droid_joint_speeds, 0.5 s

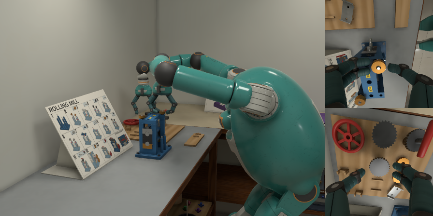R joints 114 85 -91 82 -75 83 26, 554 -412 903, -1 0 -100, -100 8 1, 62, tips 0 -40 145, 12 39 146, -12 39 146. L joints 129 29 -76 88 -75 92 -113, 434 -88 969, 0 1 -100, -93 36 1, 34, tips 0 26 130, 12 -25 130, -12 -25 130. Torso joints 393. Base. Camera 313 1592 1369, 7 -97 -22, -100 -7 -1

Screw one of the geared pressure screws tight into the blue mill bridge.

[-0.07, 0.00, -0.01, 0.03, -0.02, -0.09, 0.02, 0.53, 0.000, 0.005, 0.000, 0.000, -0.006, 0.000, 0.000, -0.007, 0.000, 0.00, 0.00, 0.00, 0.00, 0.00, 0.00, 0.00, 0.73, 0.000, 0.000, 0.000, 0.000, 0.000, 0.000, 0.000, 0.000, 0.000, 0.000, 0.000, 0.000, 0.000]
